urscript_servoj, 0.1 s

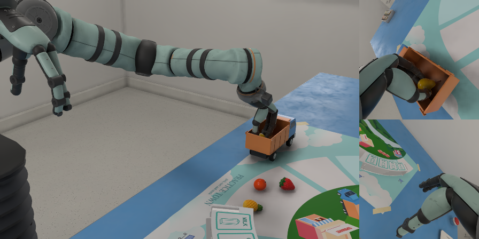R joints 145 45 -97 118 -114 86 -102, 433 14 301, 0 0 -100, 100 0 0, 81, tips 13 -10 103, 18 89 104, 3 90 105. L joints 29 66 -5 86 75 -118 120, 498 565 51, -5 -12 -99, -21 -97 13, 19, tips 13 -21 105, 18 -53 105, 3 -52 105. Torso joints 169. Camera 884 -281 486, -55 74 -40, 80 60 0
servoj([2.5383, 0.7850, -1.6994, 2.0557, -1.9907, 1.5037, -1.7818]) # right
rq_move(0) # right
set_thumb([0.013, -0.010, 0.103]) # right
set_index([0.018, 0.089, 0.104]) # right
set_middle([0.003, 0.090, 0.105]) # right
servoj([0.4988, 1.1432, -0.0848, 1.5031, 1.3156, -2.0535, 2.0982]) # left
rq_move(194) # left
set_thumb([0.013, -0.021, 0.105]) # left
set_index([0.018, -0.053, 0.105]) # left
set_middle([0.003, -0.052, 0.105]) # left
set_torso([0.169])

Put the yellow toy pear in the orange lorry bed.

servoj([0.4984, 1.1431, -0.0845, 1.5029, 1.3147, -2.0523, 2.0981]) # left
rq_move(241) # left
set_thumb([0.013, -0.025, 0.104]) # left
set_index([0.018, -0.050, 0.104]) # left
set_middle([0.003, -0.051, 0.105]) # left
